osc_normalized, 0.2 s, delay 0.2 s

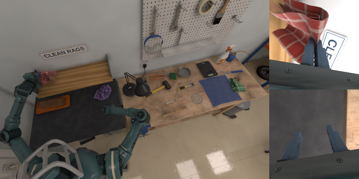R 498 -156 111, 42 5 -90, 30 -95 8, 50. L 682 277 496, 88 11 -46, 45 4 89, 4. Base. Camera 59 -371 1218, 47 -3 -88, -14 -99 -4

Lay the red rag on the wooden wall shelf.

[0.000, 0.000, 0.000, 0.000, 0.000, 0.000, 0.08, 0.230, 0.022, -0.016, 0.004, -0.038, -0.011, 0.90, 0.000, 0.000, 0.000]
